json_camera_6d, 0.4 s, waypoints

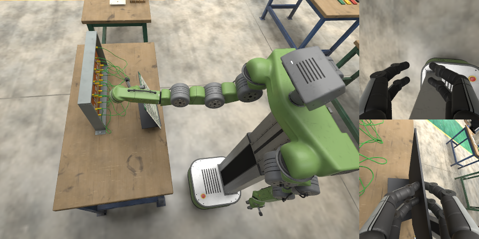R -233 -174 1207, 29 -19 94, 88 -32 -34, 0, tips 18 -4 145, 18 9 147, -18 8 146, -18 -6 145. L 552 631 1423, 21 54 81, -97 21 10, 40, tips 18 28 147, 18 -28 147, -18 -28 147, -18 28 147. Base. Camera 2112, 8 -49 -87
{"right": {"position": [-0.233, -0.174, 1.207], "rotation": [-0.367, -0.927, -0.076, 0.885, -0.323, -0.336], "gripper": 0.000, "thumb": [0.018, -0.004, 0.145], "index": [0.018, 0.009, 0.147], "middle": [-0.018, 0.008, 0.146], "ring": [-0.018, -0.006, 0.145]}, "left": {"position": [0.552, 0.631, 1.423], "rotation": [0.118, 0.811, -0.574, -0.971, 0.214, 0.104], "gripper": 0.040, "thumb": [0.018, 0.028, 0.147], "index": [0.018, -0.028, 0.147], "middle": [-0.018, -0.028, 0.147], "ring": [-0.018, 0.028, 0.147]}, "base": [0.000, 0.000, 0.000]}

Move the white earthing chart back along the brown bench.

{"right": {"position": [-0.232, -0.174, 1.206], "rotation": [-0.370, -0.926, -0.073, 0.882, -0.325, -0.340], "gripper": 0.000, "thumb": [0.018, 0.023, 0.128], "index": [0.018, -0.036, 0.108], "middle": [-0.018, -0.033, 0.115], "ring": [-0.018, 0.030, 0.122]}, "left": {"position": [0.552, 0.631, 1.423], "rotation": [0.117, 0.810, -0.574, -0.971, 0.214, 0.104], "gripper": 0.040, "thumb": [0.018, 0.028, 0.147], "index": [0.018, -0.028, 0.146], "middle": [-0.018, -0.028, 0.146], "ring": [-0.018, 0.028, 0.146]}, "base": [0.000, 0.029, -0.001]}
